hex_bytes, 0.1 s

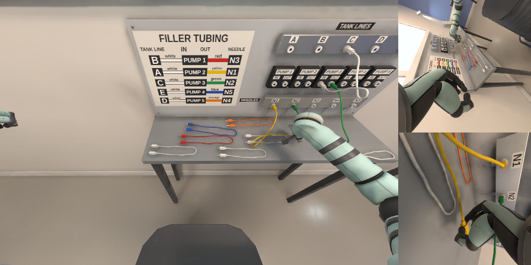R 460 488 386, 56 82 -12, 8 9 99, 3, tips 15 28 90, 15 49 92, 5 37 53. L -441 222 211, -12 88 45, -97 0 -26, 0, tips 15 -30 90, 16 -48 92, 6 -37 62. Base. Head 0 43. Camera 1379, 0 76 65, 100 0 0

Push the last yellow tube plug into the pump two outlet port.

7AC7DF76F7EC7E46D5FFF8008008008008008008008008008048037FD800800800FFF800800800800800800800800800800800800800800
